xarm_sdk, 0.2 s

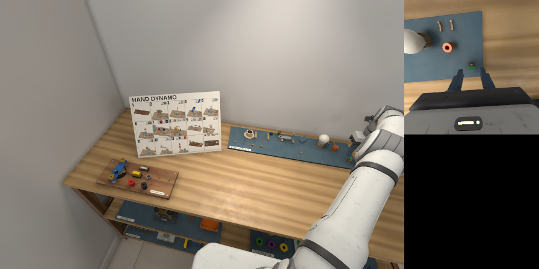R 690 -400 65, 0 0 -100, 0 -100 0, 39. Base. Camera 3 169 730, 69 16 -71, 23 -97 0
arm.set_servo_cartesian([689.6, -400.3, 64.8, 179.9, 0.2, 0.0])
arm.set_gripper_position(304)
base.move(0.0, 0.0, 0.0)

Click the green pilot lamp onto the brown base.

arm.set_servo_cartesian([689.4, -400.5, 49.4, 179.9, 0.2, 0.0])
arm.set_gripper_position(214)
